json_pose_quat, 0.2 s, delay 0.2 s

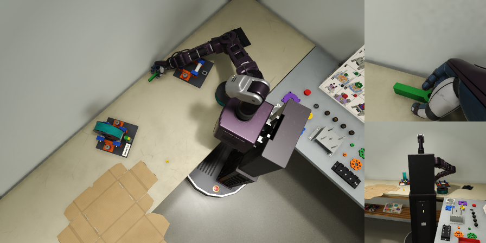R 574 -144 12, 15 62 -77, 97 -24 0, 17, tips 13 19 104, 13 60 105, 5 36 63, -8 34 55, -18 33 50. Base. Camera 88 358 1305, 15 -25 -96, -86 -50 -1
{"arm": {"position": [0.574, -0.144, 0.012], "rotation": [0.212, -0.740, -0.580, -0.267], "gripper": 0.017, "thumb": [0.013, 0.019, 0.104], "index": [0.013, 0.060, 0.105], "middle": [0.005, 0.036, 0.063], "ring": [-0.008, 0.034, 0.055], "little": [-0.018, 0.033, 0.050]}, "base": [0.000, 0.000, 0.000]}

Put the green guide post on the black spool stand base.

{"arm": {"position": [0.574, -0.144, 0.011], "rotation": [0.211, -0.740, -0.580, -0.267], "gripper": 0.008, "thumb": [0.012, 0.025, 0.104], "index": [0.013, 0.053, 0.105], "middle": [0.005, 0.036, 0.062], "ring": [-0.008, 0.034, 0.056]}}
